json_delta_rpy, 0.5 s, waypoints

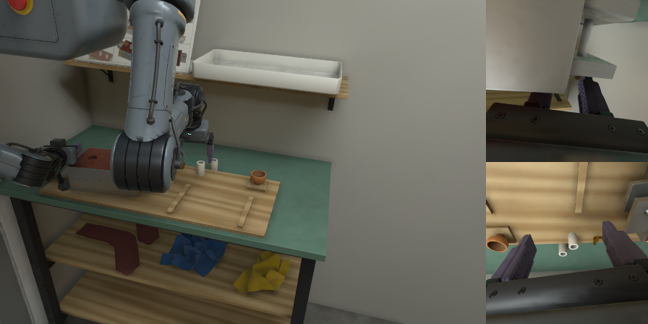R 276 -199 160, 29 6 -96, -19 98 0, 94. L 273 215 121, 93 32 -21, -33 95 -1, 35. Base. Camera -605 -541 651, 86 18 -47, 24 -97 5

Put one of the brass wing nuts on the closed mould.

{"right": {"position": {"x": -0.4, "y": -0.4, "z": -0.2}}, "left": {"position": {"x": 0.0, "y": 0.0, "z": -2.0}, "grip": 0.55}}
